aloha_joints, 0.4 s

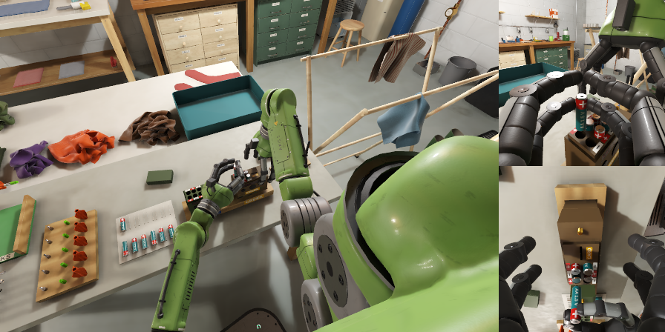R joints 25 -9 75 46 130 151 -72, 490 -332 995, 4 20 -98, -99 17 0, 100, tips 18 -58 147, 18 58 147, -18 58 146, -18 -58 146. L joints -39 0 12 81 96 -22 6, 509 -254 1037, 53 -85 6, -85 -53 0, 1, tips 18 10 144, 18 -7 143, -18 -13 146, -18 13 146. Torso joints 780. Base. Camera 96 -43 1620, 52 -34 -78, -54 -84 0
[-0.680, 0.005, 0.209, 1.417, 1.671, -0.383, 0.112, 0.01, 0.018, 0.010, 0.144, 0.018, -0.007, 0.143, -0.018, -0.013, 0.146, -0.018, 0.013, 0.146, 0.433, -0.160, 1.308, 0.797, 2.277, 2.627, -1.262, 0.79, 0.018, -0.058, 0.147, 0.018, 0.058, 0.147, -0.018, 0.058, 0.146, -0.018, -0.058, 0.146, 0.780, 0.000, 0.000, 0.000]

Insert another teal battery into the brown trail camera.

[-0.680, 0.018, 0.184, 1.415, 1.710, -0.382, 0.070, 0.01, 0.018, 0.010, 0.144, 0.018, -0.007, 0.143, -0.018, -0.006, 0.143, -0.018, 0.005, 0.143, 0.433, -0.160, 1.307, 0.797, 2.277, 2.627, -1.262, 0.80, 0.018, -0.058, 0.147, 0.018, 0.058, 0.147, -0.018, 0.058, 0.147, -0.018, -0.058, 0.146, 0.780, 0.000, 0.000, 0.000]
